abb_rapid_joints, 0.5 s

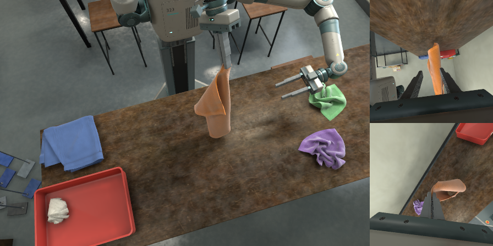R joints 170 -2 -141 99 -28 46 117, 564 36 591, 53 9 -84, -75 -42 -51, 3. L joints 69 72 -86 82 -16 75 -104, 552 359 244, 0 -97 -26, 100 0 0, 56. Torso joints 855. Base. Camera 1010 -206 1238, -40 8 -91, 27 96 -4
T_ROB_R: MoveAbsJ [169.7,-2.0,-140.5,99.1,-28.5,45.6,116.9], vmax, fine, tool0;
T_ROB_R: g_MoveTo 3.0;
T_ROB_L: MoveAbsJ [69.4,71.6,-86.3,82.3,-16.2,75.4,-103.9], vmax, fine, tool0;
T_ROB_L: g_MoveTo 56.5;
Set_torso [854.6];
Set_base [0.0,0.0,0.0];

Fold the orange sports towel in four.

T_ROB_R: MoveAbsJ [169.7,-2.0,-140.5,99.1,-28.5,45.6,117.0], vmax, fine, tool0;
T_ROB_R: g_MoveTo 0.0;
Set_base [0.1,-0.1,0.0];
